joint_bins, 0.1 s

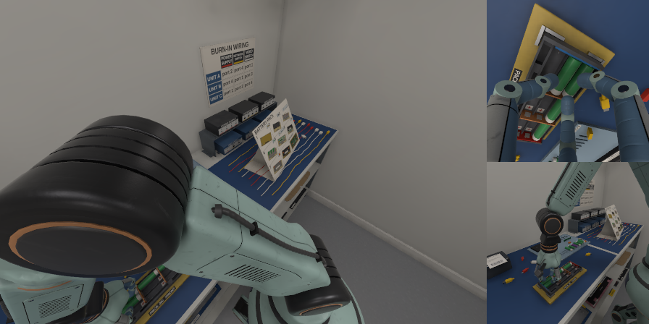R joints -49 27 113 -21 31 66, 316 340 55, 13 0 -99, 99 0 13, 27, tips 0 -21 146, 19 11 146, -19 10 147. Torso joints 286. Base. Camera 26 149 680, 47 -53 -70, -75 -66 0

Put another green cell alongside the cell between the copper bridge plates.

133 123 129 133 131 123 52 128 128 128 128 128 128 128 128 128 128 128 128 128
